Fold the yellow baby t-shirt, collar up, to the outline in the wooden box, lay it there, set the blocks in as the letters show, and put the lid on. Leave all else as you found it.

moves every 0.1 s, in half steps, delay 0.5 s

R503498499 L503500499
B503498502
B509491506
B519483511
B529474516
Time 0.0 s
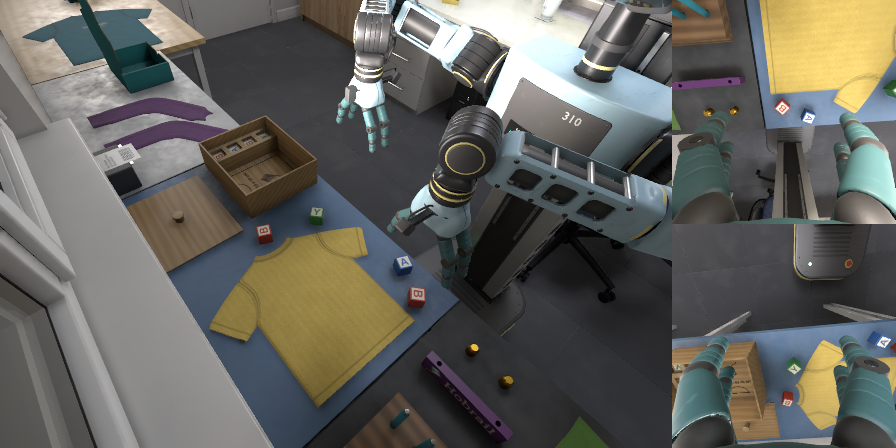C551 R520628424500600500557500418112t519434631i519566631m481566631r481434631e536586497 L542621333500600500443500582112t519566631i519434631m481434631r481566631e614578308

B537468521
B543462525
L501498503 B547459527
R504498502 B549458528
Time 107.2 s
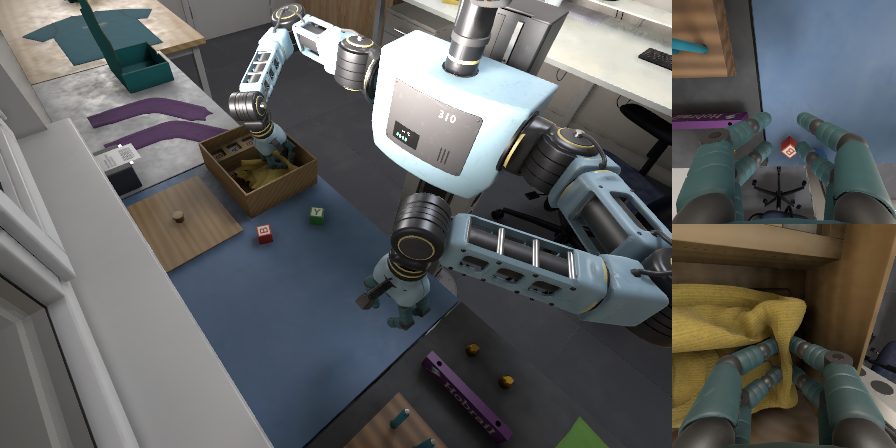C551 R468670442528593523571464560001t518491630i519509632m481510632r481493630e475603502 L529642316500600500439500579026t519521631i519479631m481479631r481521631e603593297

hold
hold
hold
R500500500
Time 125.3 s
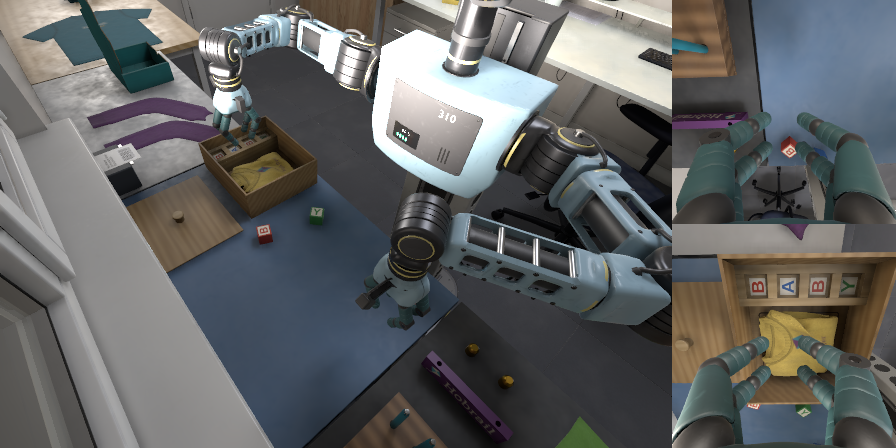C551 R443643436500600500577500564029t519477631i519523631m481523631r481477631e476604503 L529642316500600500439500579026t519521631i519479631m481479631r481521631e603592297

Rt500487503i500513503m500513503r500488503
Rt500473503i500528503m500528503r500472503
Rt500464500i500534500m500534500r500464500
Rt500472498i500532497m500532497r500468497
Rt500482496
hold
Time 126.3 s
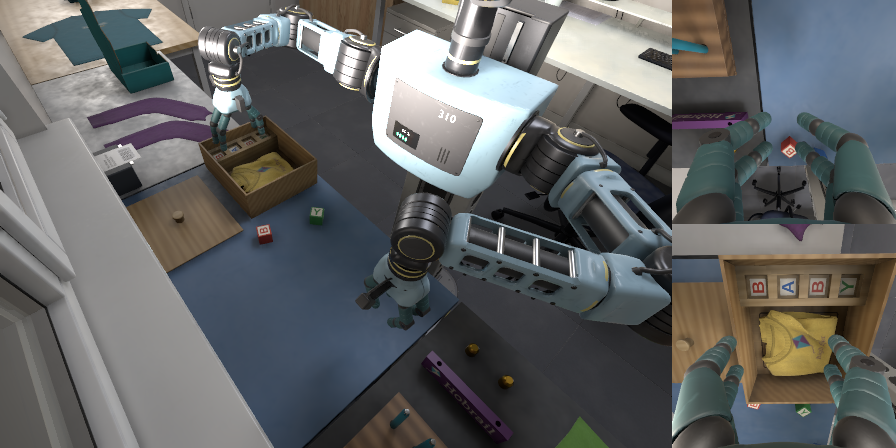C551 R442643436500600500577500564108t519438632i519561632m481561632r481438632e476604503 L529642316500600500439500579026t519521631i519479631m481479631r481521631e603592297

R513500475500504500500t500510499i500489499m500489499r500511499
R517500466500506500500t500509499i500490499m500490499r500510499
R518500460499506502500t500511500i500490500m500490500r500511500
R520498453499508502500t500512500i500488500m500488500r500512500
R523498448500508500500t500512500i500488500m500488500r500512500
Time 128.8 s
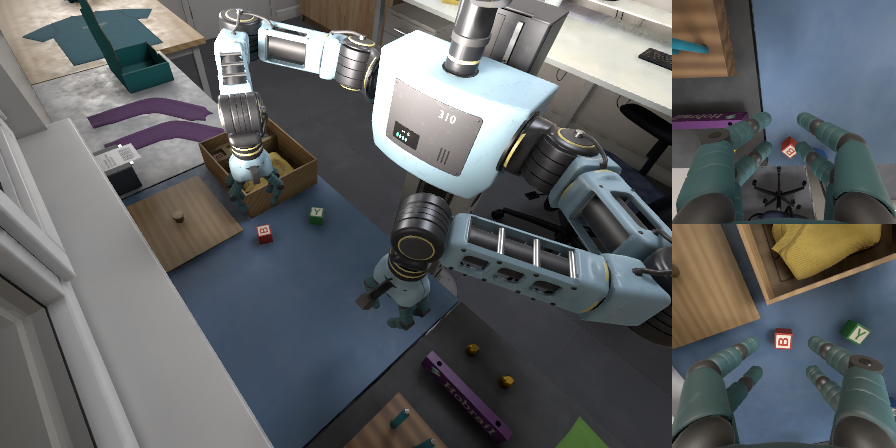C551 R461650382500600501594500534050t519467631i519533631m481533631r481467631e448592456 L529642316500600500439500579026t519521631i519479631m481479631r481521631e604592297

R504544493
R502534497
hold
R502508501
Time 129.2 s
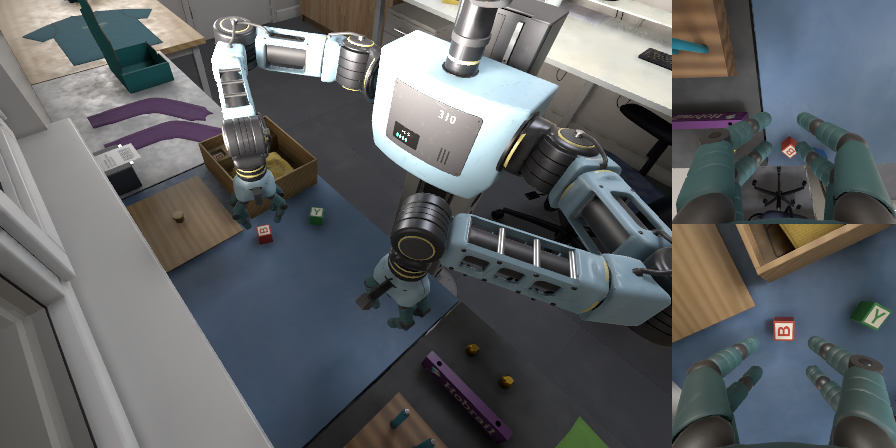C551 R463657377500600500595500530050t519467631i519533631m481533631r481467631e448594451 L529642316500600500439500579026t519521631i519479631m481479631r481521631e604592297

hold
hold
hold
R502502501e500494496
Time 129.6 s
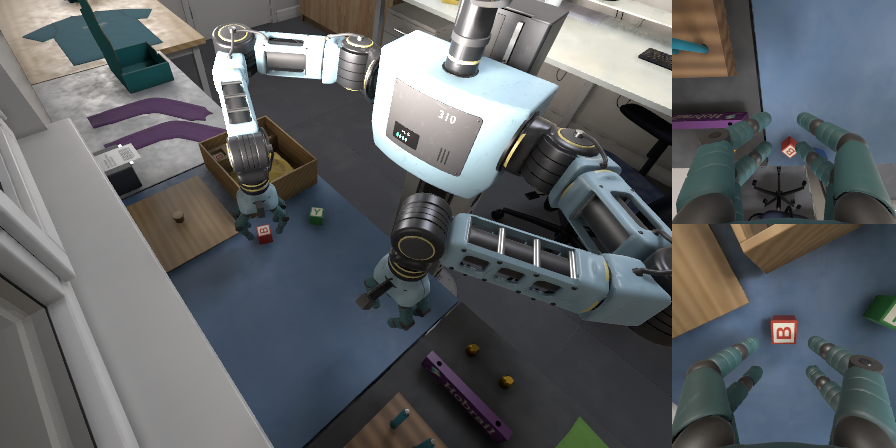C551 R463664375500600500596500530050t519467631i519533631m481533631r481467631e447597449 L529642316500600500439500579026t519521631i519479631m481479631r481521631e604592297

R501504503
R502508501
R502512501
R502516501
R501518503
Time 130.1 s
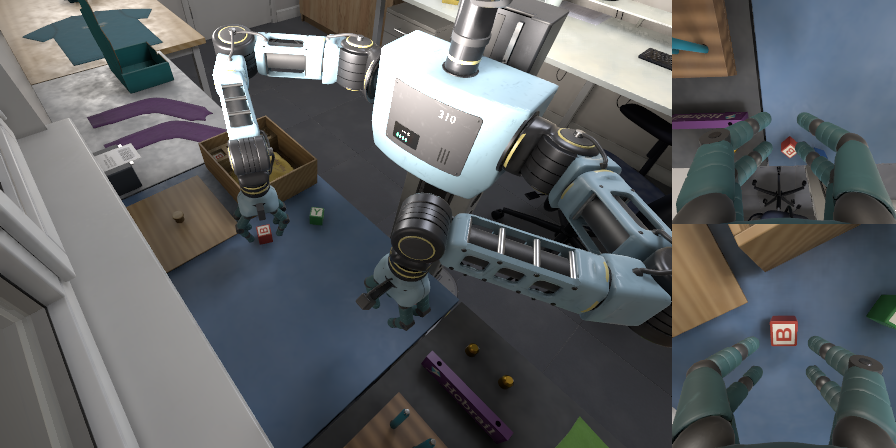C551 R463665375500600499596500530050t519467631i519533631m481533631r481467631e447597449 L529642316500600500439500579026t519521631i519479631m481479631r481521631e604592297

R501518503
R501518503
R502518501
R502516501
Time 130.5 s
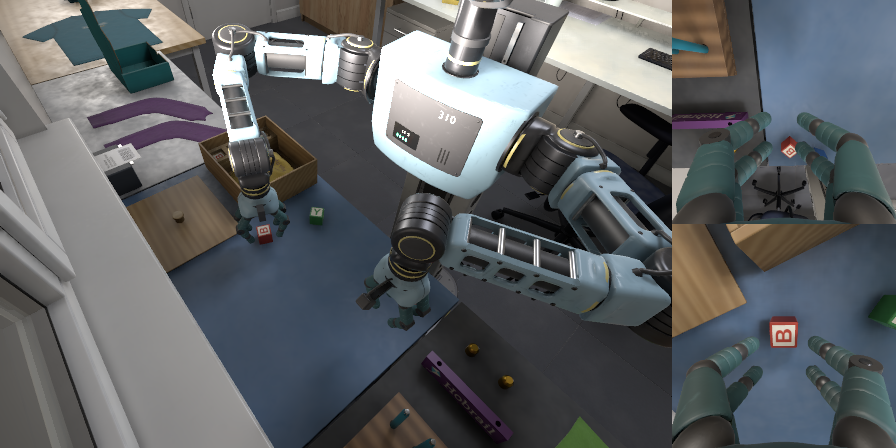C551 R463667375500600499596500530050t519467631i519533631m481533631r481467631e447597449 L529642316500600500439500579026t519521631i519479631m481479631r481521631e604592297

R502514501
R502510501
R502506501
hold
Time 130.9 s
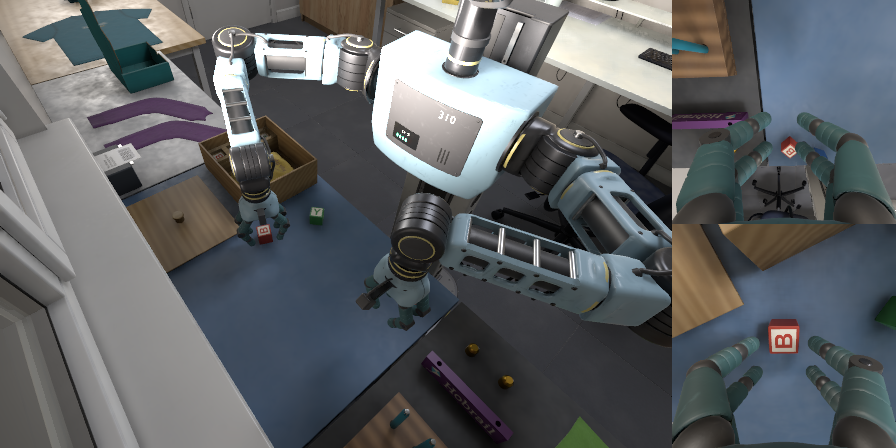C551 R463669376500600500596500529050t519467631i519533631m481533631r481467631e447598449 L529642316500600500439500579026t519521631i519479631m481479631r481521631e604592297

hold
hold
Rt500505500i500495500m500495500r500505500
hold
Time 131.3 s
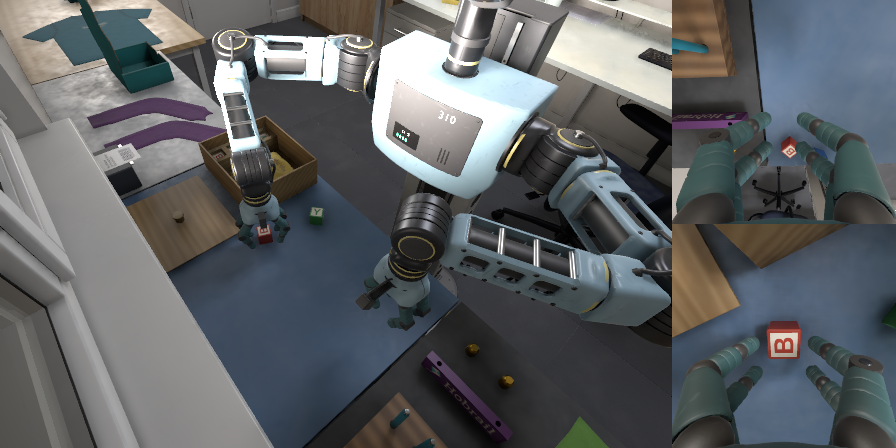C551 R463672376500600500596500530050t519467631i519533631m481533631r481467631e447599448 L529642316500600500439500579026t519521631i519479631m481479631r481521631e604592297

Rt500505500i500495500m500495500r500505500
Rt500505500i500495500m500495500r500505500
Rt500504500i500495500m500495500r500505500
Rt500504500i500495500m500495500r500505500
Rt500504500i500495500m500495500r500505500
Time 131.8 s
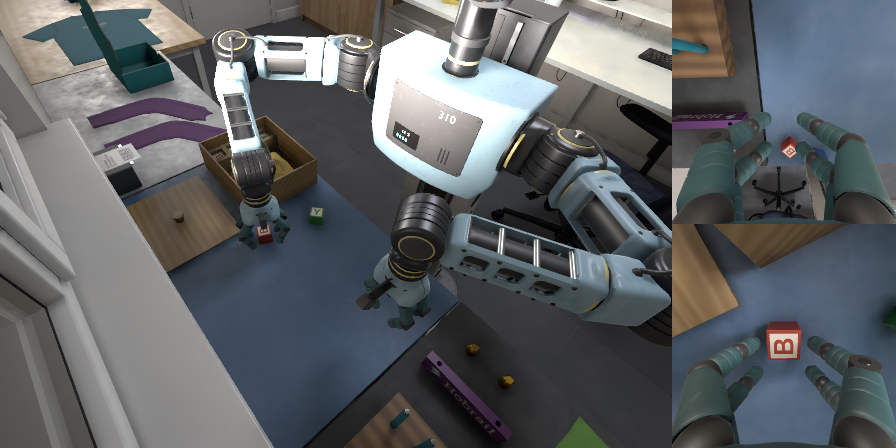C551 R463672376500600499596500530046t519469631i519531631m481531631r481469631e447599448 L529642316500600500439500579026t519521631i519479631m481479631r481521631e604592297

Rt500504500i500495500m500495500r500505500
Rt500499500i500501500m500495500r500505500
Rm500495500r500505500
Rm500495500r500505500
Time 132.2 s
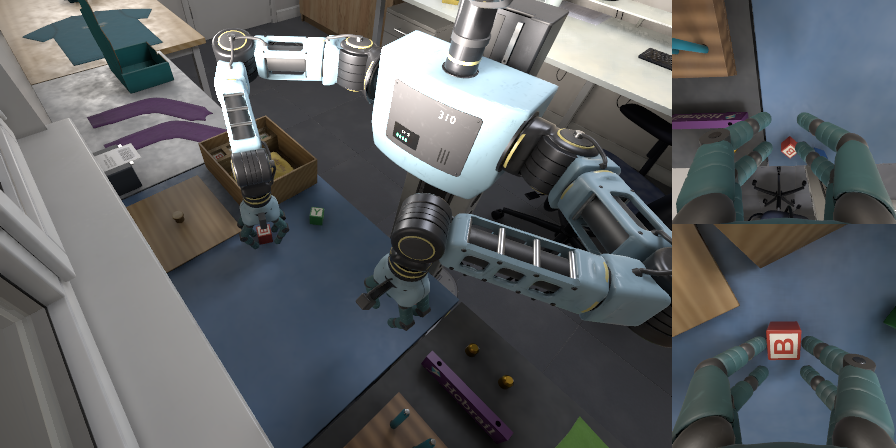C551 R463672376500600499596500530033t519475631i519525631m481525631r481476631e447599449 L529642316500600500439500579026t519521631i519479631m481479631r481521631e604592297

Ri500499500m500495500r500504500
Ri500499500m500495500r500504500
Rm500495500r500504500
Rm500495500r500504500
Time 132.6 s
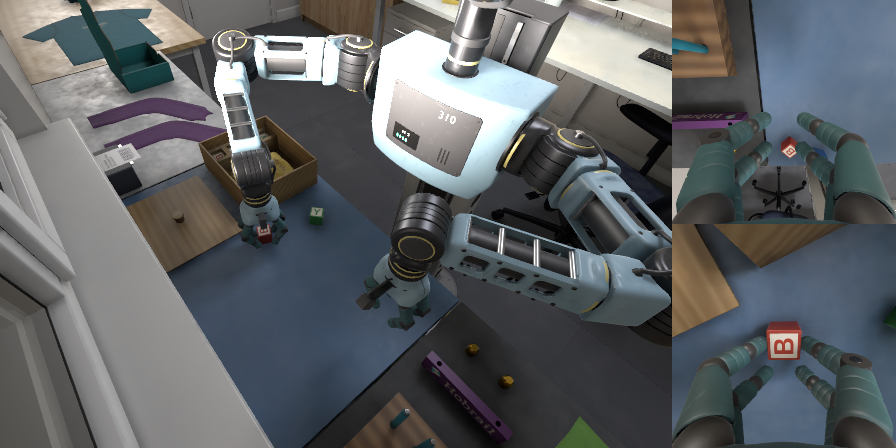C551 R463672376500600499596500530033t519475631i519525631m481519631r481481631e447599448 L529642316500600500439500579026t519521631i519479631m481479631r481521631e604592297

Rm500495500r500504500
Rm500495500r500504500
Rm500495500r500504500
Rm500495500r500504500
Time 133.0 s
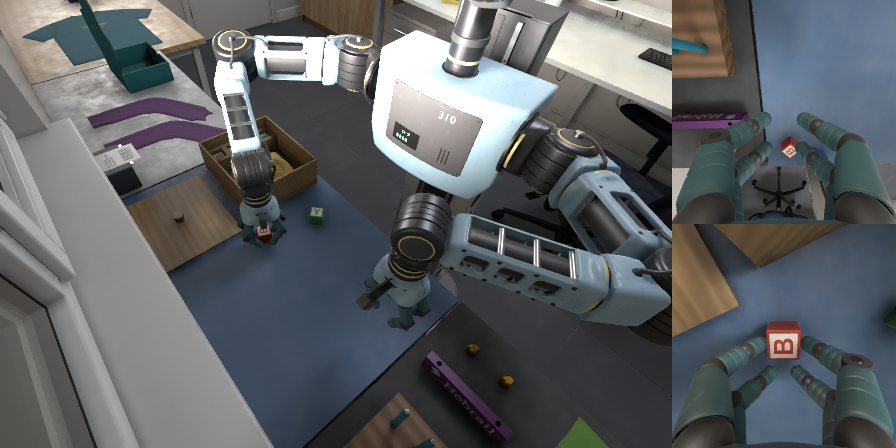C551 R463672376500600499596500530033t519475631i519524631m481514631r481486631e447599448 L529642316500600500439500579026t519521631i519479631m481479631r481521631e604592297

Rm500496500r500505500
Ri500499500m500499500r500503500
Rt500505499i500492498m500494497r500506497
Rt500509498i500486496m500487494r500512494
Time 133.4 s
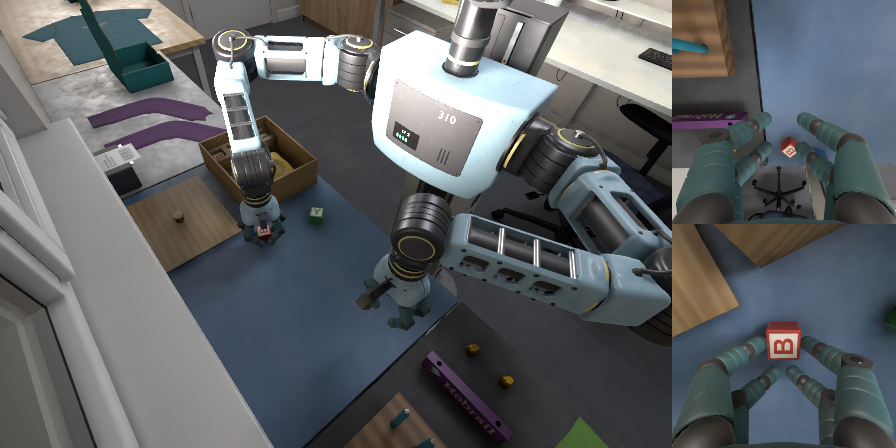C551 R463672376500600499596500530033t519475631i519524631m481509631r481490631e447599448 L529642316500600500439500579026t519521631i519479631m481479631r481521631e604592297

Rt500512497i500482494m500483491r500515492
Rm500484492
hold
Rr500515492
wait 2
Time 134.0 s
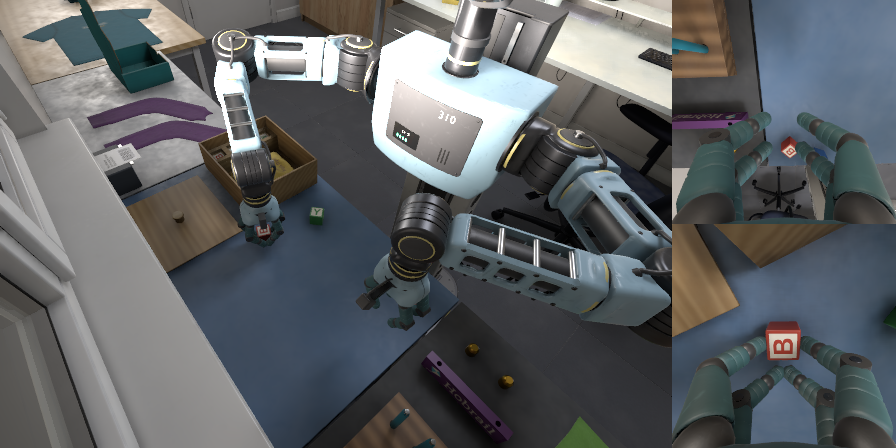C551 R463672376500600499596500530029t519477631i519522631m481505631r481494630e447599448 L529642316500600500439500579026t519521631i519479631m481479631r481521631e604592297

R501494503
R501488503
R502482501
R503480502
R503478502
R502474504
R501472503
R501470503
R501468506
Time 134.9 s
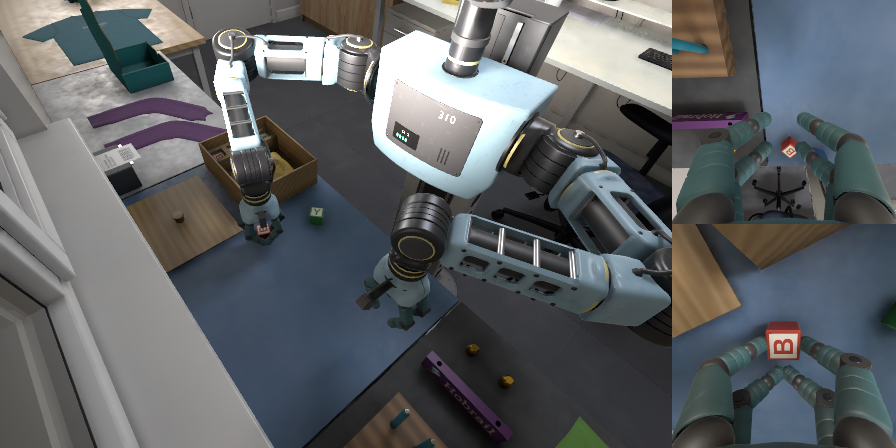C551 R463671376500600499596500530029t519477631i519522631m481505631r481494630e447598449 L529642316500600500439500579026t519521631i519479631m481479631r481521631e604592297

R501466506
R501462506502498501500
R499460509502496501500
R498456515500494500500
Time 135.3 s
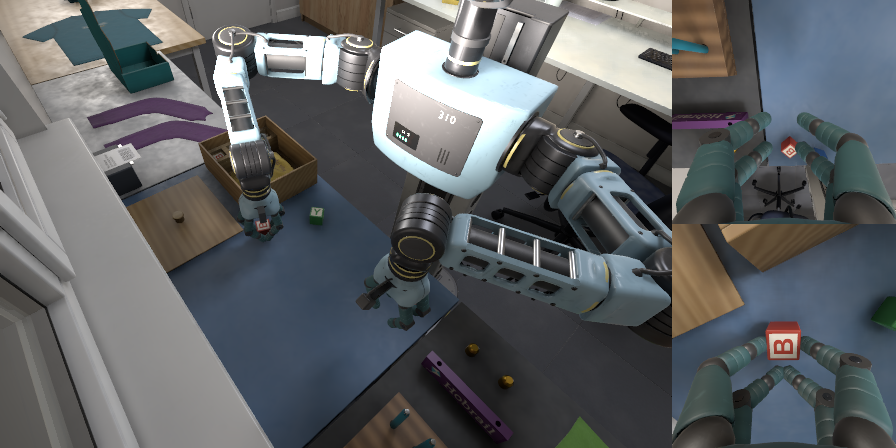C551 R463666376500600499596500530029t519477631i519522631m481505631r481494630e447597450 L529642316500600500439500579026t519521631i519479631m481479631r481521631e604592297

R492452524500492500500
R488448535500492500500
R484448544500490500500
R479452553500490500500
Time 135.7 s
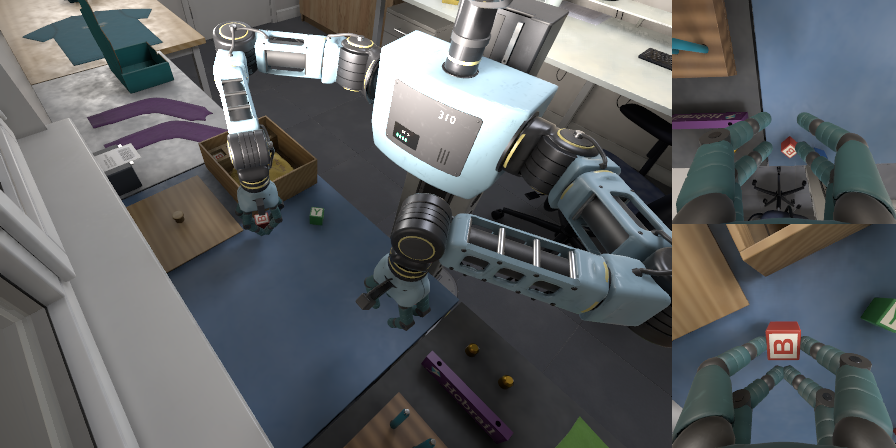C551 R463661377500600500595500530029t519477631i519522631m481505631r481494630e447595451 L529642316500600500439500579026t519521631i519479631m481479631r481521631e604592297

R476458558500490500500
R471470565502488501500
R469480568501486503500
R462488580499486506500
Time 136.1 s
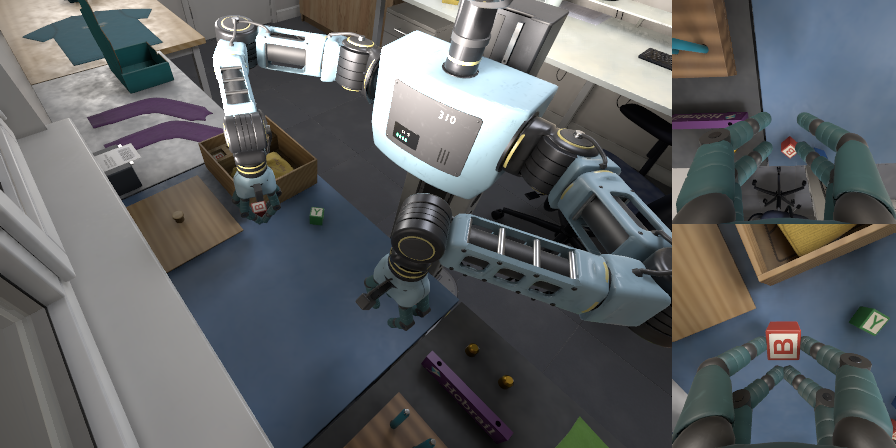C551 R462653381500600499594501534029t519477631i519522631m481505631r481494630e448593458 L529642316500600500439500579026t519521631i519479631m481479631r481521631e604592297

R456492593496484507500
R448496606495482508500
R442496615496482510500
R440498616496482510500
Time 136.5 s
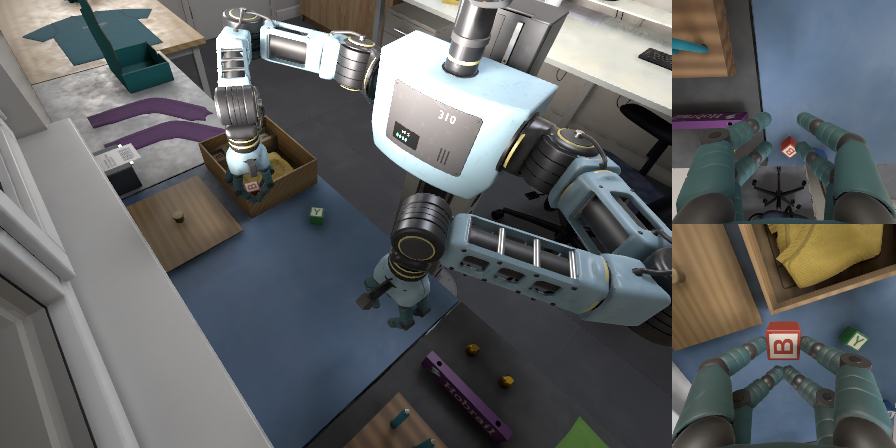C551 R457646391500600499592501540029t519477631i519522631m481505631r481494630e451594469 L529642316500600500439500579026t519521631i519479631m481479631r481521631e604592297

R439498613496482510500
R444498602496482510500e573532569
R448498590496482510500
R455502576496486510500
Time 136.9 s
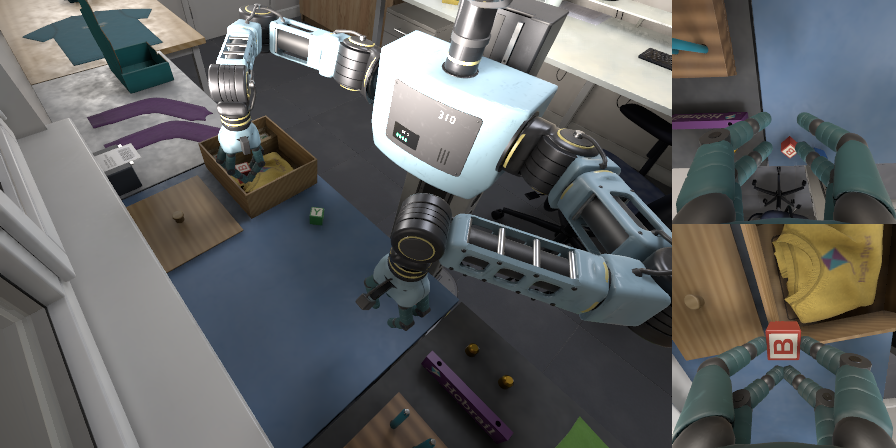C551 R449645406496600496587506549029t519477631i519522631m481505631r481494630e460598487 L529642316500600500439500579026t519521631i519479631m481479631r481521631e604592297

R458506563496492507500
R463510555496494507500
R466514547497496505500
R472518541497496505500
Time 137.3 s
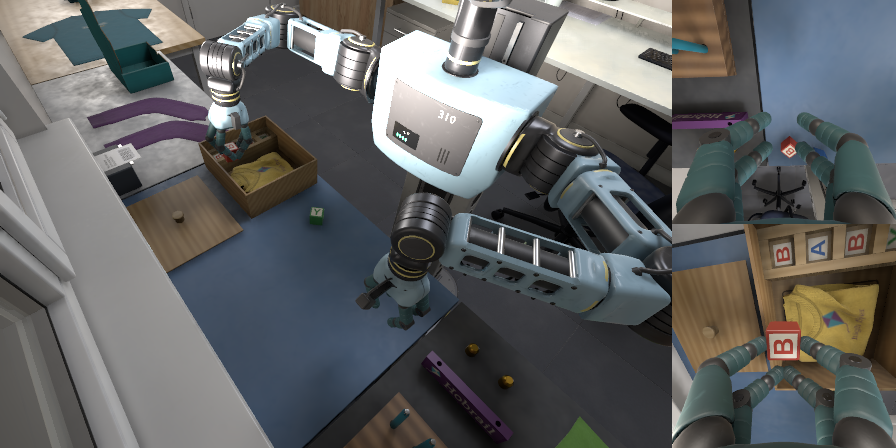C551 R438644425491599492581512558029t519477631i519522631m481505631r481494630e473603500 L529642316500600500439500579026t519521631i519479631m481479631r481521631e604592297

R477520533497498505500e521514511
R486518522
R493518512498498503500
R499516506
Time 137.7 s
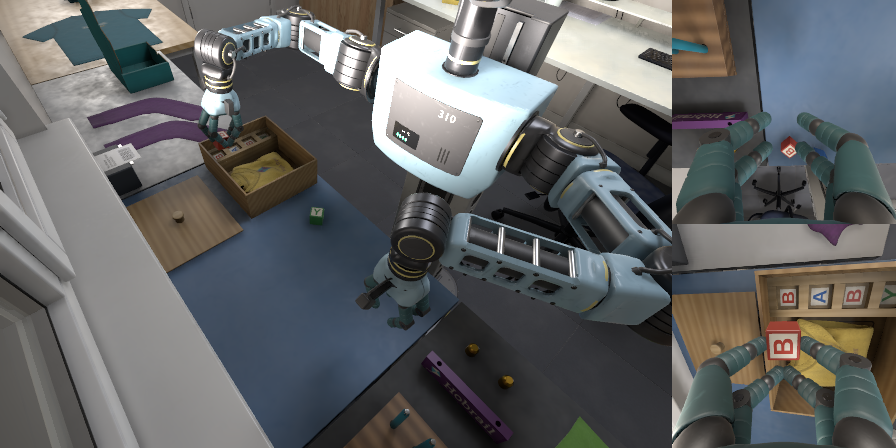C551 R432646435489599489577516561029t519477631i519522631m481505631r481494630e479605504 L529642316500600500439500579026t519521631i519479631m481479631r481521631e604592297

R500516504
R502514501
R502514501
R502512501
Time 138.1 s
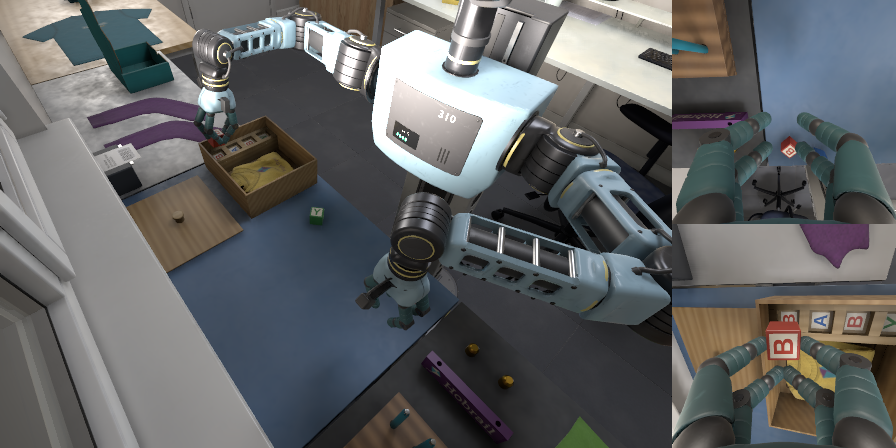C551 R427649441487598486576519562029t519477631i519522631m481505631r481494630e483607506 L529642316500600500439500579026t519521631i519479631m481479631r481521631e603592297

R500512500
R500510500
R500508500
R503506499
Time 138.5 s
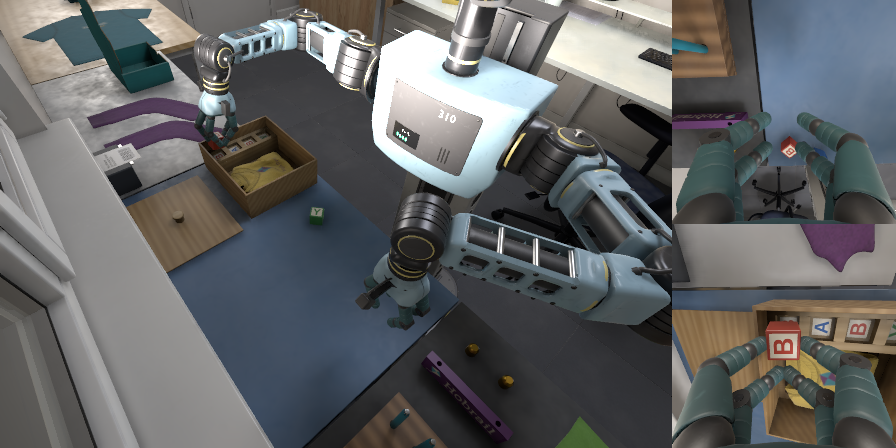C551 R426652441486598486575520563029t519477631i519522631m481505631r481494630e484607507 L529642316500600500439500579026t519521631i519479631m481479631r481521631e603592297

R503502499
hold
hold
hold
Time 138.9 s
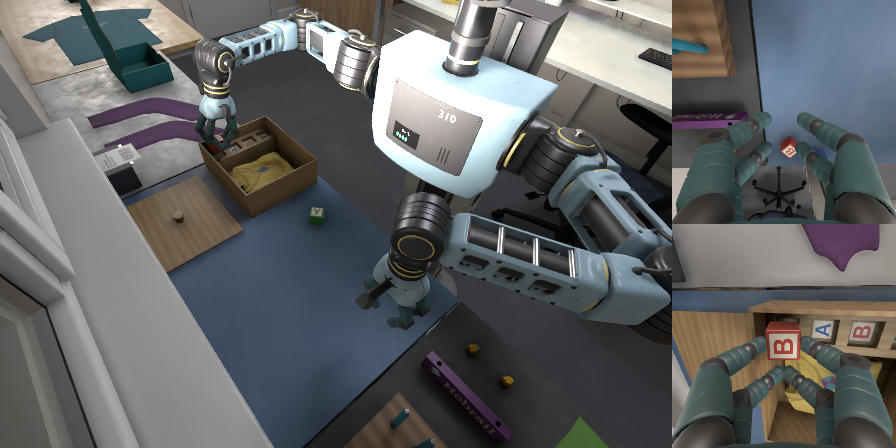C551 R426654441486598486575520563029t519477631i519522631m481505631r481494630e484607507 L529642316500600500439500579026t519521631i519479631m481479631r481521631e603592297

R503500499
R503502499
R503506499
R503506499
R504506500
R504506500
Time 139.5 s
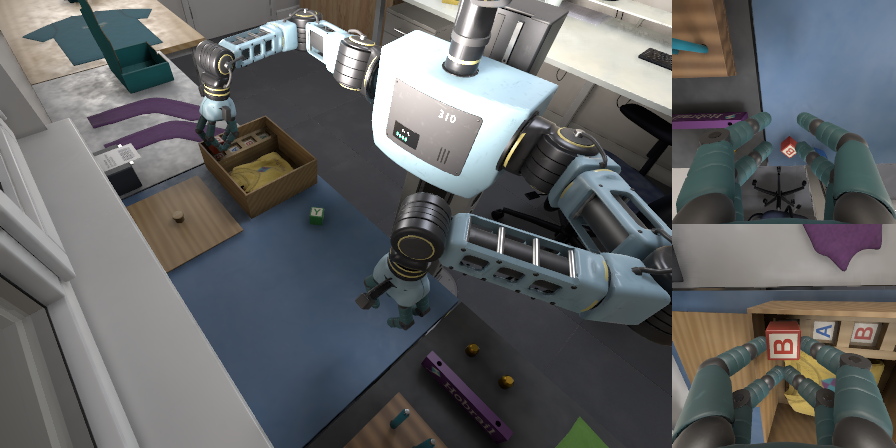C551 R426655441486598486575520563029t519477631i519522631m481505631r481494630e484607507 L529642316500600500439500579026t519521631i519479631m481479631r481521631e603592297

R503508502
R502508501
R502506501
R502506501
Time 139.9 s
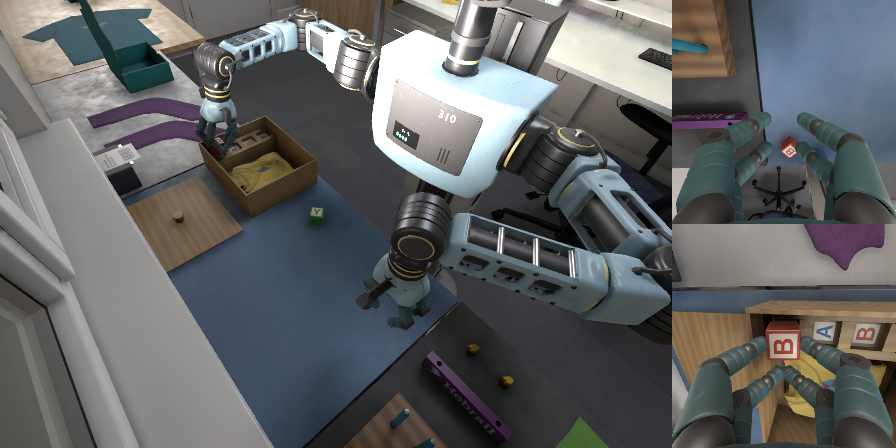C551 R426657441486598486575520563029t519477631i519522631m481505631r481494630e484607507 L529642316500600500439500579026t519521631i519479631m481479631r481521631e603592297

R503504499
R503504499
R503502499
R502502501
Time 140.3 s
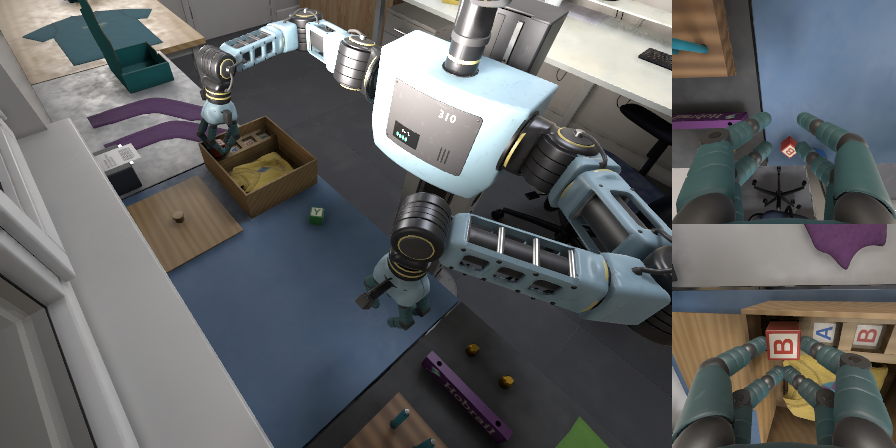C551 R426658441486598486575520563029t519477631i519522631m481505631r481494630e484607507 L529642316500600500439500579026t519521631i519479631m481479631r481521631e603592297

R502500501
hold
hold
Rt500505499i500491498m500492497r500508497
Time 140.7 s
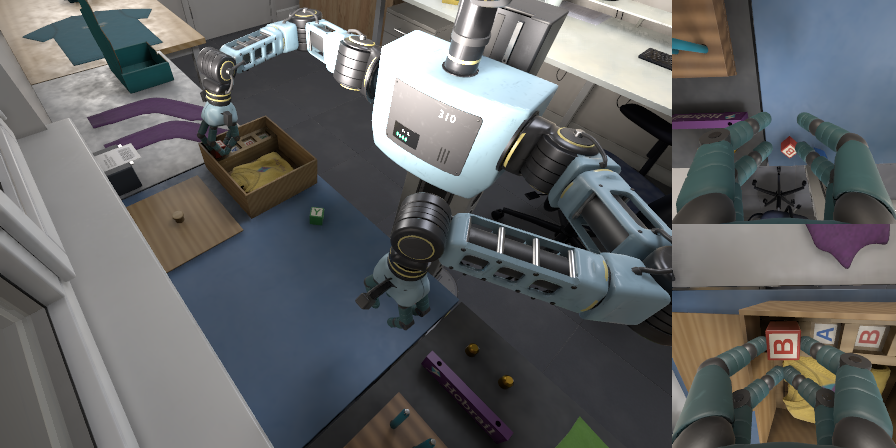C551 R426659441486598486575520563029t519477631i519522631m481505631r481494630e484607507 L529642316500600500439500579026t519521631i519479631m481479631r481521631e603592297

Rt500499500i500499500m500499500r500499500
Rt500498500i500502500m500502500r500498500
Rt500496500i500504500m500504500r500496500
Rt500493500i500508500m500513500r500487500
Rt500493500m500519500r500483500
Rt500496500i500501500
Rt500497500i500497500
Rr500496500
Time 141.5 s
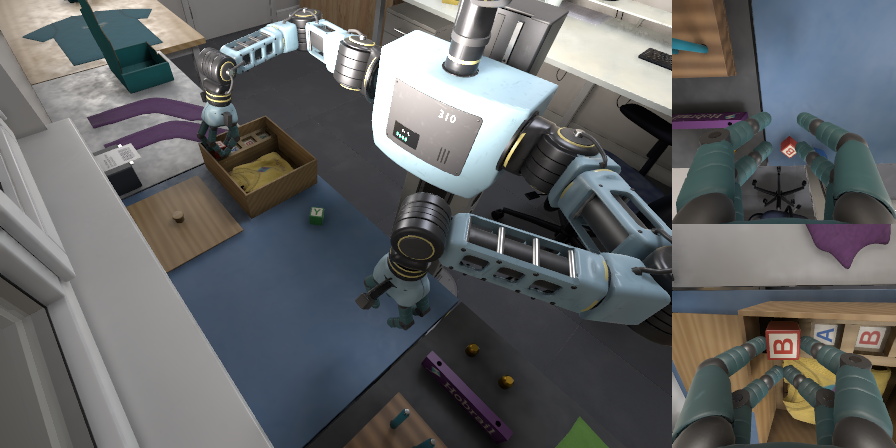C551 R426659441486598486575520563033t519475631i519524631m481506631r481491631e484607507 L529642316500600500439500579026t519521631i519479631m481479631r481521631e603592297

Ri500498500
Rt500498501
hold
hold
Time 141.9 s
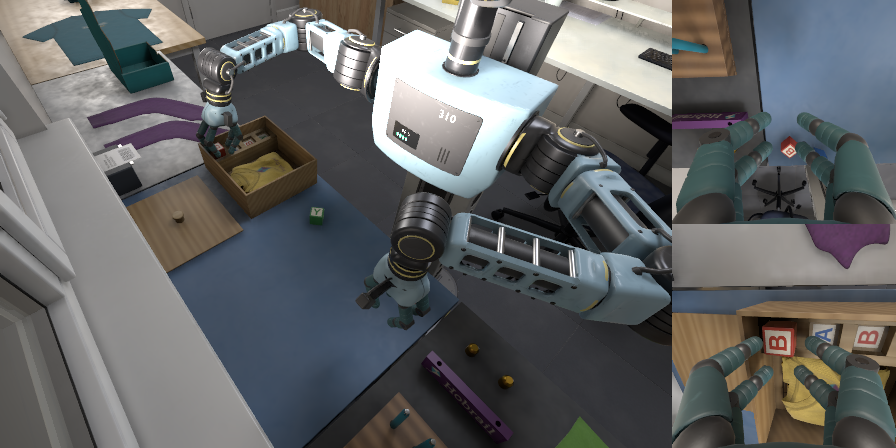C551 R426659441486598486575520563043t519470631i519529631m481523631r481476631e484607507 L529642316500600500439500579026t519521631i519479631m481479631r481521631e603592297

hold
Rt500499500
R502498501
R502496501
R502492501t500499499
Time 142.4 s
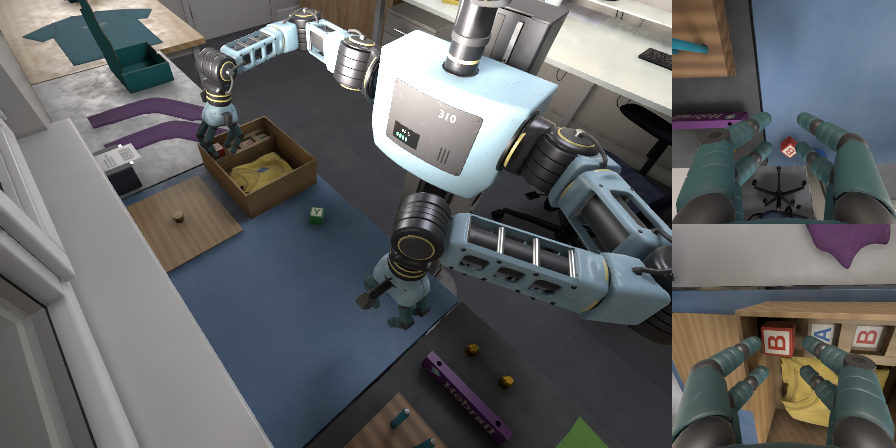C551 R426659441486598486575520563042t519468632i519527631m481526631r481474631e484607507 L529642316500600500439500579026t519521631i519479631m481479631r481521631e603592297

R503490499t500500499
R504488500t500501500
R504486500t500504500
R503482502t500506500
R503478502
R505474503
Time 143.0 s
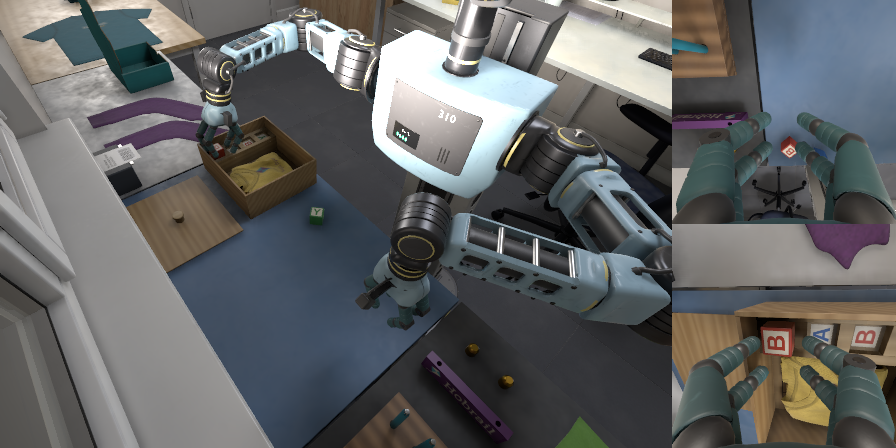C551 R426659441486598486575520563043t519467631i519527631m481526631r481474631e484607507 L529642316500600500439500579026t519521631i519479631m481479631r481521631e603592297

R506472501
R507470500e500506500
R511468497e498506499
R513466494e497506498
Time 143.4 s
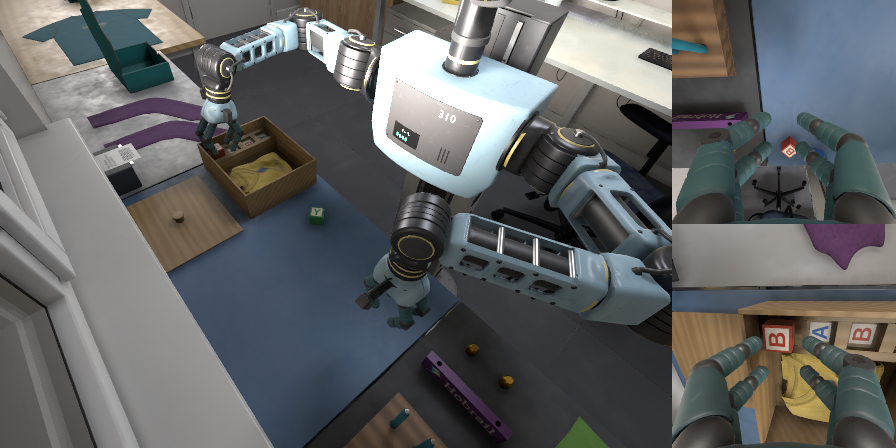C551 R427656441486598486575520563039t519472631i519527631m481526631r481474631e484607507 L529642316500600500439500579026t519521631i519479631m481479631r481521631e603592297

R514464492
R518462490
R515468491
R511480493
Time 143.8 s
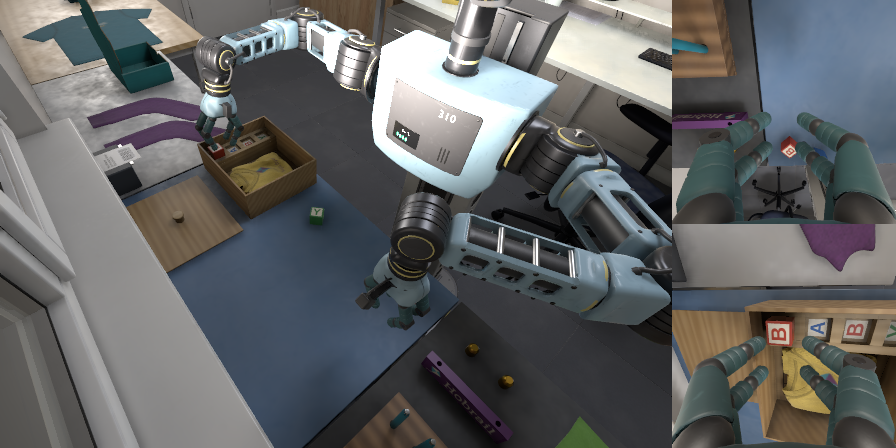C551 R427652442486598486575520563037t519473631i519527631m481526631r481474631e484607507 L529642316500600500439500579026t519521631i519479631m481479631r481521631e603592297

hold
hold
hold
B499500500
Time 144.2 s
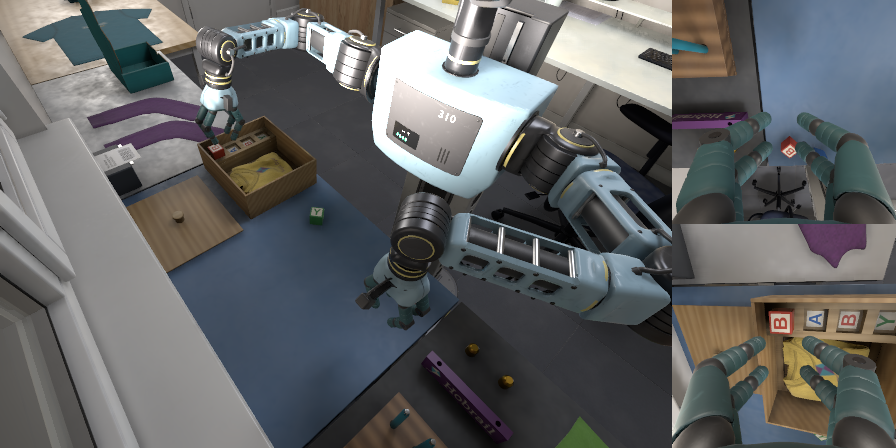C551 R429647440486598486575520563037t519473631i519527631m481526631r481474631e484607507 L529642316500600500439500579026t519521631i519479631m481479631r481521631e603592297

B491500500
B477500500
B468500500
B469500500
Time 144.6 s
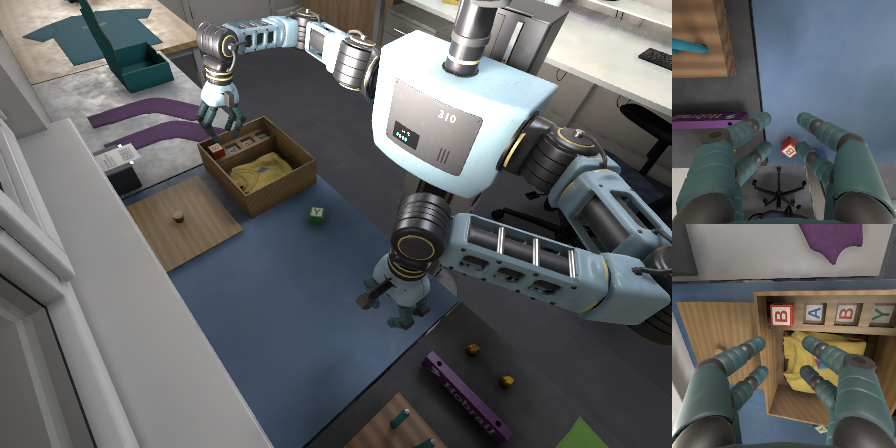C551 R430644440486598486575520563037t519473631i519527631m481526631r481474631e483607507 L529642316500600500439500579026t519521631i519479631m481479631r481521631e603592297

B481500500
R495502492502502501500
hold
R495502492
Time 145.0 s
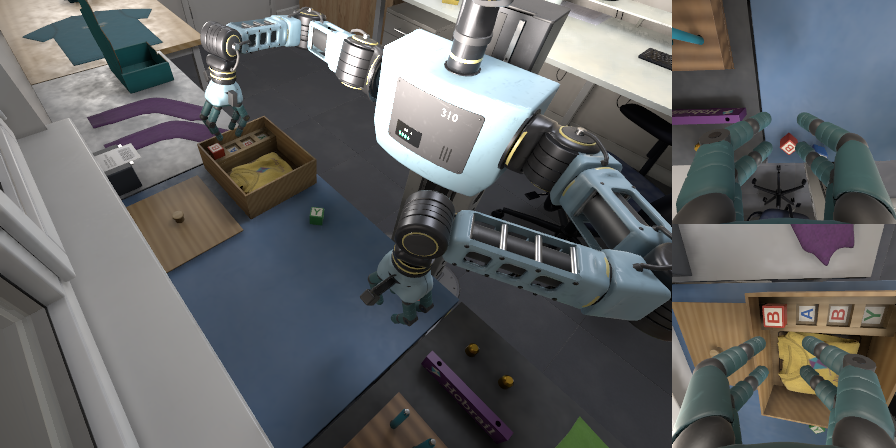C551 R434645443486598486575519563037t519473631i519527631m481526631r481474631e486607510 L533642320500600500439500579026t519521631i519479631m481479631r481521631e606592300

R503498502500500500500
hold
hold
hold
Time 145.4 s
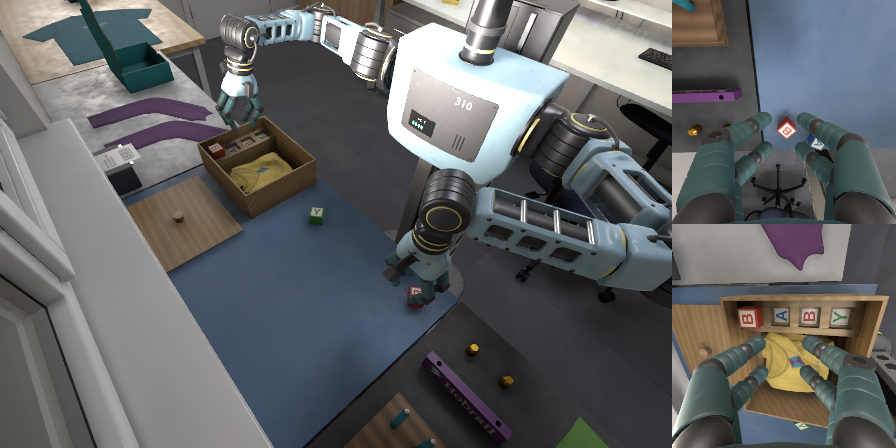C551 R439644449485598486575520563037t519473631i519527631m481526631r481474631e492607516 L538642326500600500439500579026t519521631i519479631m481479631r481521631e612592306

hold
hold
hold
R508498495502494501500t500498500i500502500m500503500r500497500 L506496499
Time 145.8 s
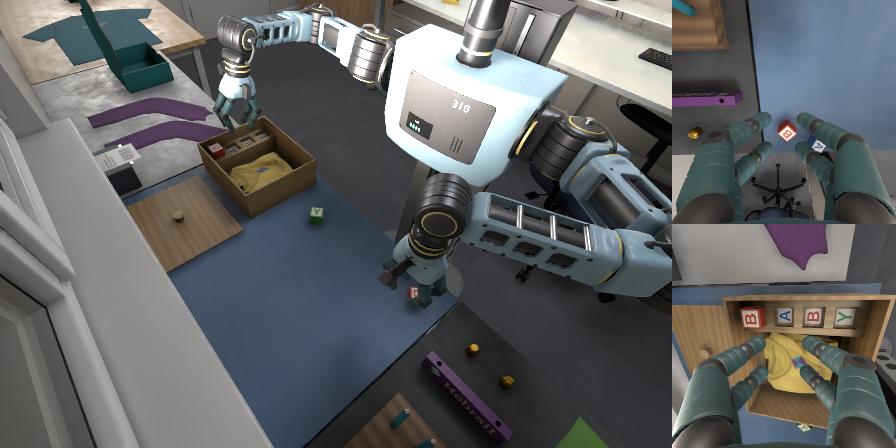C551 R439644449485598486575520562037t519473631i519527631m481526631r481474631e492607516 L538642326499600500439500579026t519521631i519479631m481479631r481521631e612592306

R509496489502490501500t500493500i500506500m500507500r500493500 L508494498
R512496481503482502500t500494500i500506500 L509492496
R514494481503474502500 L512492496
R517496477505466503500 L513490494
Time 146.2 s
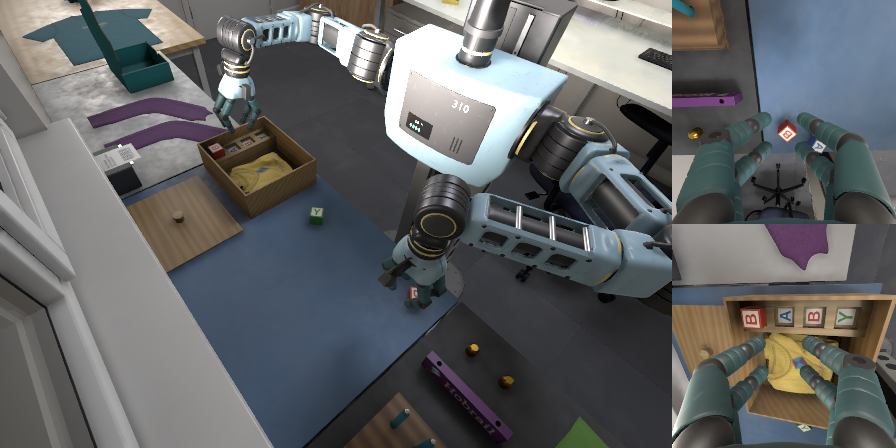C551 R439644449485598486575520563037t519473631i519527631m481526631r481474631e492607516 L538642325500600500439500579026t519521631i519479631m481479631r481521631e612592306

R518494476507460504500 L515490495
R519494474508456505500 L516488493
R520494472510454504500 L516488493
R521494471508454503500 L517488492
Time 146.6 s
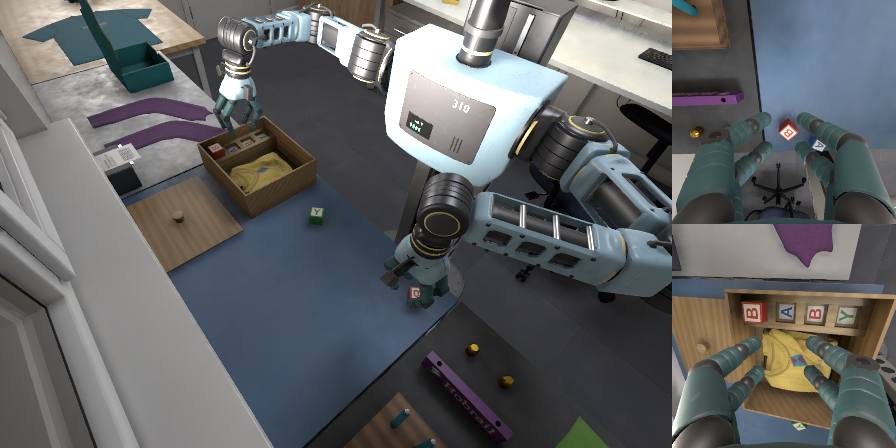C551 R440644446486598487569520569048t519468631i519532631m481532631r481468631e491606515 L539641325500600500439500579026t519521631i519479631m481479631r481521631e613592306

R524494470508454503500 L519486493
R525496468507454504500 L519486493
R526496467507454504500 L521484492
R527494465507454504500 L521484492
